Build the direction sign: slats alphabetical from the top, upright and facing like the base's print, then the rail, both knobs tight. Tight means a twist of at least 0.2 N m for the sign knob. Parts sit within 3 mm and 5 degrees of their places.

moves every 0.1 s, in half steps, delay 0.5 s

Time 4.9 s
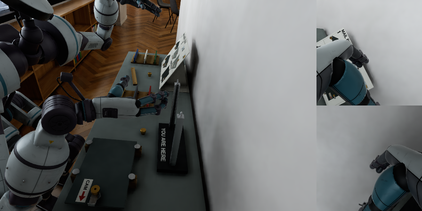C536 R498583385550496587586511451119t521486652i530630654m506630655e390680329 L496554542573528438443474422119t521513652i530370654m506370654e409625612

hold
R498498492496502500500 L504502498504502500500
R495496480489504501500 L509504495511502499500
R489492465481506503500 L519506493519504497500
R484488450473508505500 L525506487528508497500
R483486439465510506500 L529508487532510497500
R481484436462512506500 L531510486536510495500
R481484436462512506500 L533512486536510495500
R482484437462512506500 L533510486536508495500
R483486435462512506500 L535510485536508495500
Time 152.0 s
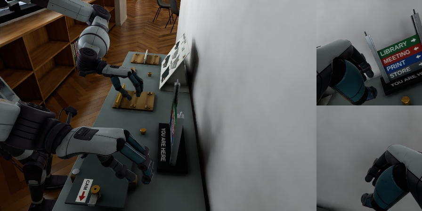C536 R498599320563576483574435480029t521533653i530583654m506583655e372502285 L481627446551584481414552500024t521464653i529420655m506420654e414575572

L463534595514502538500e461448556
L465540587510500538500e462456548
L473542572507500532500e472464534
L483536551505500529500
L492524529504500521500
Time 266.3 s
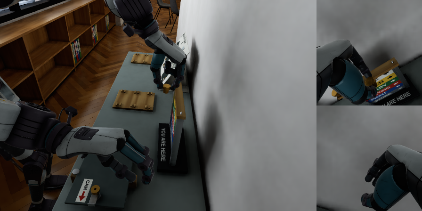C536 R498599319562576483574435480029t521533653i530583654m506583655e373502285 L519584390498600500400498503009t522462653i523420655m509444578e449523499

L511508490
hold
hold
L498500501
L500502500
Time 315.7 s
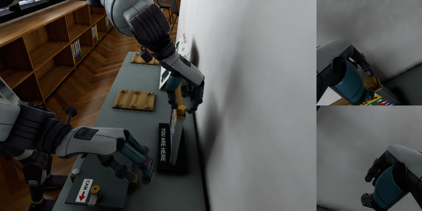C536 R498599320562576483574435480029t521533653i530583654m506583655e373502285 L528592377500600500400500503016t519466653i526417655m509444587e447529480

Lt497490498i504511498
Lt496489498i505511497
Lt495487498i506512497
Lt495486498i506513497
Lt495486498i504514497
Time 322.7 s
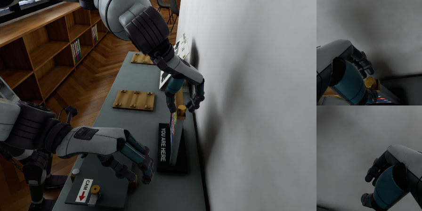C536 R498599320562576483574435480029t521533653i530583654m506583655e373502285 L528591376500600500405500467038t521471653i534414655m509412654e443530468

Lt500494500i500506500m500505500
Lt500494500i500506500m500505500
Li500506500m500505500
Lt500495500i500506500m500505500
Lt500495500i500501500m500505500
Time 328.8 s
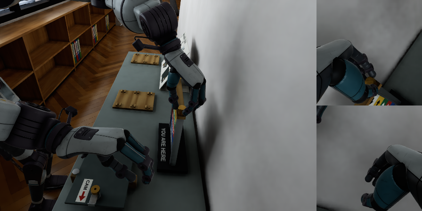C536 R498599320562576483574435480029t521533653i530583654m506583655e373501285 L528591376500600500414500551018t525461653i535422655m507423654e448532491

Lt498504500m501495500
Lm500501501
hold
Li500501500m500502500
hold
hold
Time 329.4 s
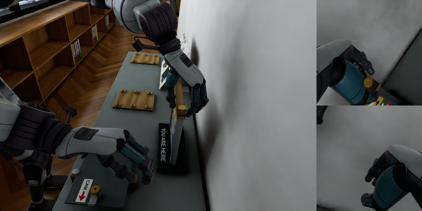C536 R498599319562576483574435480029t521533653i530583654m506583655e373501285 L527591376500600500414500551039t522471653i533413654m509410654e448532491

L500482500i500499500m500499500
L502464504500498500500
L501454520500490500500
L500460540500482500500
L503474559500472500500
L505490572500468500500
L503502577501466502500e501488551
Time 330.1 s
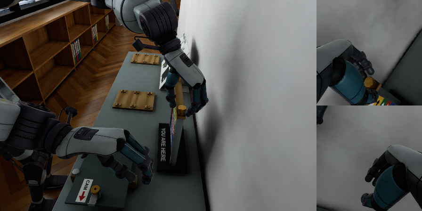C536 R498599320562576483574435480029t521533653i530583654m506583655e373501285 L528590376500600500414500551037t522471653i533414654m509413654e448532491

L503502577501464502500e499486547
L504498574502464499500e499484543
L502502575502464499500e498490541
L503502577503464501500e497492539
L506498578501464502500e497490538
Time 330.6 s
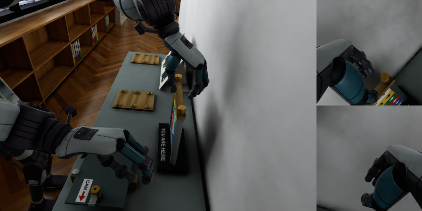C536 R498599320563576483574435480029t521533653i530583654m506583655e373501285 L528582387500600500406501535038t522471653i533413654m509413654e449527500

L505500576501464502500
L505500576503464501500
L502500571503466501500
L501502564503470501500e497494526
L502506548501478502500e498494519
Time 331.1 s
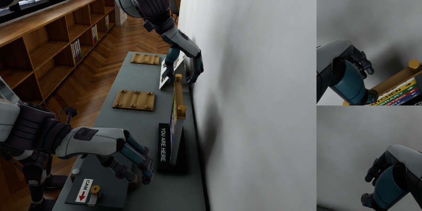C536 R498599319563576483574435480029t521533653i530583654m506583655e373502285 L529582409501600500400501500038t522471653i533412654m509413654e448524514

L503506532501484502500
L501504515
hold
hold
hold
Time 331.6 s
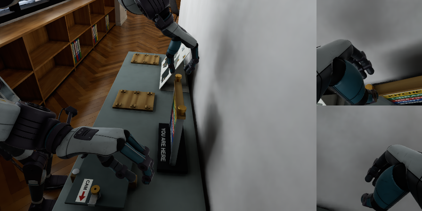C536 R498599320562576483574435480029t521533653i530583654m506583655e373502285 L530582427501600500404500471038t522471653i533412654m509413654e447523522

L496510497i500501500m500501500
L496522497t500498500i500501500
L496530497t500494499i500502500m500503499
L499530498t500499500i500499500m500501500
L499526498t499502500i501500500
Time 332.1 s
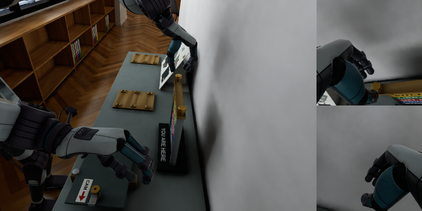C536 R498599319562576483574435480029t521533653i530583654m506583655e373501285 L530583430500600500406500467038t522471653i533412654m509413654e447523523

L500522500
L500512500i500501500m500499500
L498506501
hold
hold
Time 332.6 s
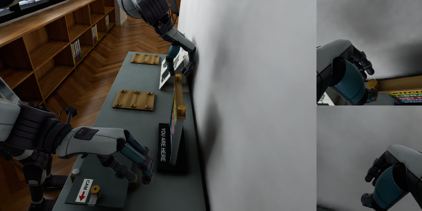C536 R498599320562576483574435480029t521533653i530583654m506583655e373502285 L529589430500600500406500467034t522468653i533413654m509415654e447527522

Lt500499500i500501500m500501500
Lt500495500i500504500m500505500
hold
Lt500496500i500504500m500505500
Lt500496500i500504500m500505500
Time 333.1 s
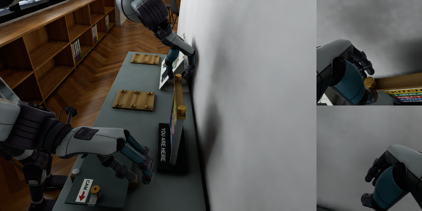C536 R498599320562576483574435480029t521533653i530583654m506583655e373501285 L529591430500600500406500467036t521470653i534414654m509414654e447528523

Li500504500m500505500
Lt500496500i500504500m500501500
Lt500496500i500504500m500499500
Lt500496500i500499500
Lt500496499i499502499m500503499
Lt502484495i499509497m500509497
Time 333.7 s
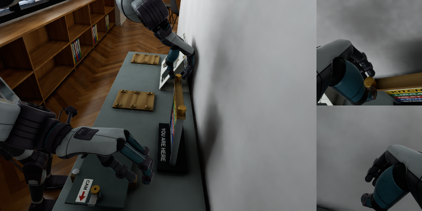C536 R498599320562576483574435480029t521533653i530583654m506583655e373501285 L529591430500600500406500467023t521464653i534421654m509421655e447528523

Lt503474490i498515495m499515494
Lt502480493i498512497m499511496
Lt502479493i498512497m499511496
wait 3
L500500500502510499500
L500500500500520500500
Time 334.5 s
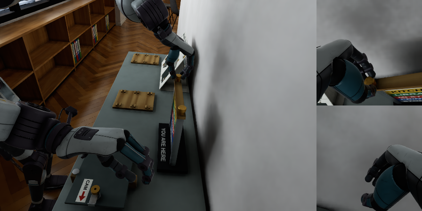C536 R498599320562576483574435480029t521533653i530583654m506583655e373502285 L529591430500600500406500467016t521459653i534423654m509422654e447528523

L500500500500524500500e496494522
L500500500500524500500t502477492i498512496m500511495
L500500500500524500500t501474490i498514495m500512495
L500500500498526501500t501471488i497515494m500513494
L502500499498526501500t501470488i497516494m500514494
L502500499498526501500
L501500497500524500500t500470488
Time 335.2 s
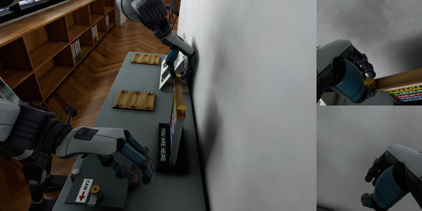C536 R498599320562576483574435480029t521533653i530583654m506583655e373502285 L529591430500600501403500477015t523459653i534424655m508423654e447528525

L501500497500524500500e496498518
L501500497498526501500
L501500497498524501500
L501500497498518501500
L501500497500514500500t498470487m500512494
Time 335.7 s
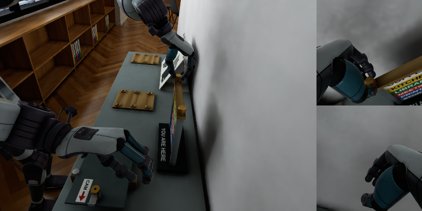C536 R498599320562576483574435480029t521533653i530583654m506583655e373502285 L529591430500600501400500499014t524459653i534424654m508424654e446528531

L500500496500510500500
L500500496499510498500
L500500496497510499500t497470488
L500500496500510500500
L500500496500510500500
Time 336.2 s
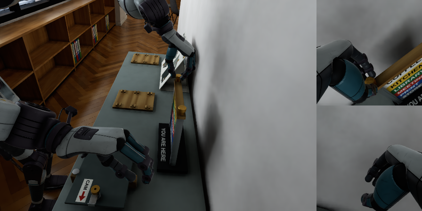C536 R498599320562576483574435480029t521533653i530583654m506583655e373502285 L529591430500600501402500518014t525459653i534424654m508425654e445529535

L500500496500510500500t496470488m500512495
L500500496498510501500
L500500496500510500500
L500500496500510500500e499494503
L500500496500510500500t495470488
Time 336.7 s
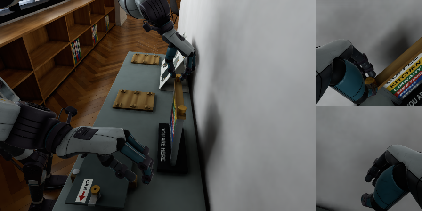C536 R498599320562576483574435480029t521533653i530583654m506583655e373502285 L529591430501600500403500526014t525459652i534424654m508425654e444530537

L500500496500510500500
L500500496500510500500
L500500496498510501500t494470488
L500500496498510501500
L500500496500510500500
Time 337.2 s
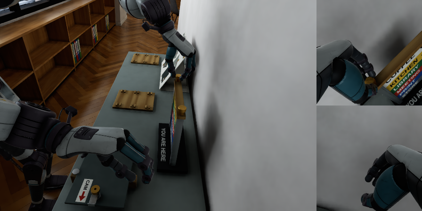C536 R498599320562576483574435480029t521533653i530583654m506583655e373502285 L529591430501600500406500533014t525459653i534424654m508425654e444529538

L499500498500498500500
Lt493470488
hold
hold
hold
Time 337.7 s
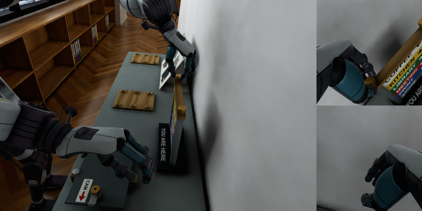C536 R498599320562576483574435480029t521533653i530583654m506583655e373502285 L529591430501600500408500540014t525459653i534424654m508425654e443530539

Lt495481493i498510497m500508497
Lt498495498i500502499m500502499
Lt500501500i500499500m500499500
hold
Lt499500500i500499500m500499500
Lt499500500i500499500
Lt499503500i500496500m500497500
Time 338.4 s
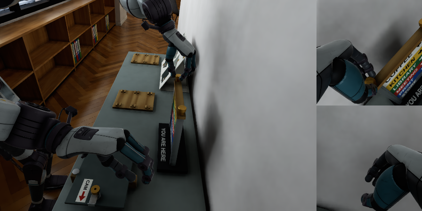C536 R498599320562576483574435480029t521533653i530583654m506583655e373502285 L529591430501600500407501538015t525459653i534423654m508424654e443530539

Lt498508500i500493500m501492500
Lt497510500i499493500m501490500
Lt498507500m501494500
Lt499503500
Li500499500m500501500
Lt499500500
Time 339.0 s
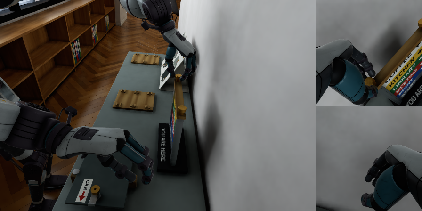C536 R498599320562576483574435480029t521533653i530583654m506583655e373502285 L529591430501600500408500539026t524464653i534418654m508419654e443530539

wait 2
L500482500t500503500i500497500m500497500
L498462501t500506500i500493500m500493500
L489436501499500494500t500509500i500490500m500490500
L475428504495500487500t500509500i500491500m500491500e489464535
L454438507491500478500i500495500m500495500
L441454512490500471500
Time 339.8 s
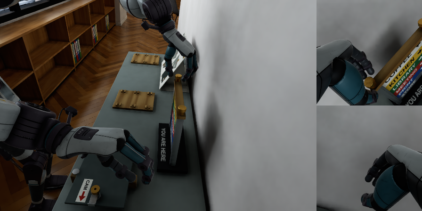C536 R498599320562576483574435480029t521533653i530583654m506583655e373502285 L529591430500600500408500539037t521471653i534413654m509413654e443530539

L432470512488500468500
L431472510487500466500
L430476508488500468500e470526560
L432474507488500468500e472528552
L437476507489500470500e473532545
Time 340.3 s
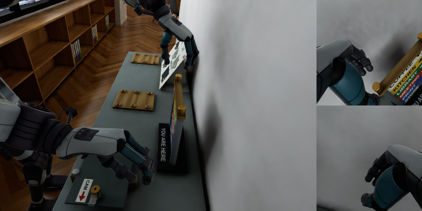C536 R498599319563576483574435480029t521533653i530583654m506583655e373502285 L523576431512599496408513538060t521482653i534402654m509402655e440524550

L443482506488502472500e477538539
L458484506491500478500
L470492504495500485500
L487496500
L496500500
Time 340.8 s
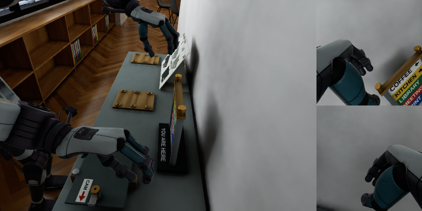C536 R498599320563576483574435480029t521533653i530583654m506583655e373502285 L507567433541590486417543535060t521482653i534402654m509402655e432530564

hold
hold
hold
hold
hold
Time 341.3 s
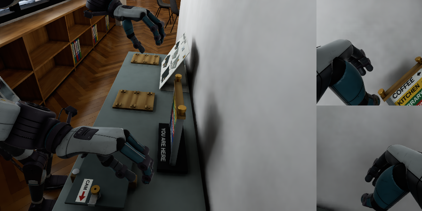C536 R498599320563576483574435480029t521533653i530583654m506583655e373501285 L499564434554582481424557532060t521482653i534402654m509402655e430535568

hold
hold
hold
hold
hold
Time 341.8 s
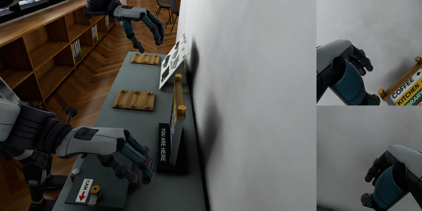C536 R498599320562576483574435480029t521533653i530583654m506583655e373502285 L499564434553582481424557532060t521482653i534402654m509402655e430535568

hold
hold
hold
hold
hold
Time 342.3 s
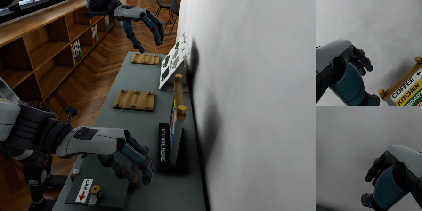C536 R498599320562576483574435480029t521533653i530583654m506583655e373502285 L499564434553582481424557532060t521482653i534402654m509402655e430535568

done
